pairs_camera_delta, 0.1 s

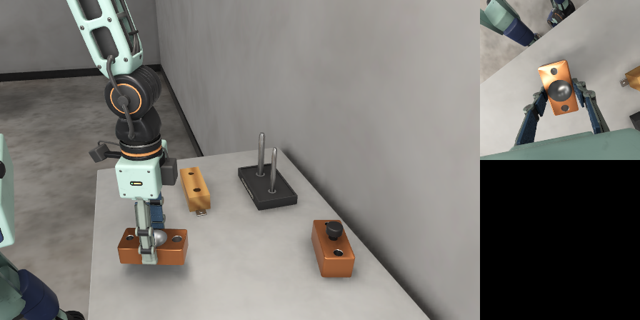R -157 146 676, -1 88 48, 3 -48 88, 57. Base. Camera 528, 1 -88 -47

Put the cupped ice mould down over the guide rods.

position x=+28 y=-41 z=+17 rotation rx=-0.3 ry=-12.4 rz=-6.6 grip=-10 | base forward=+0 left=+0 turn_left=+0.0
